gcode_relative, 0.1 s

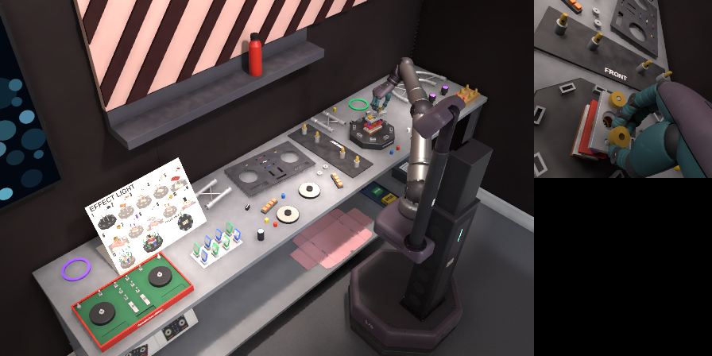R 543 -319 158, 0 1 -100, 29 96 1, 17, tips 14 31 124, 24 63 125, 6 63 125, -10 43 56, -22 42 51. Base. Camera -707 1461 1588, 57 -48 -67, -65 -76 -1

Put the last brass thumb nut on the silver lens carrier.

G91 G1 X0.6 Y-0.6 Z-1.2 A0.0 B0.0 C0.0 S1.7
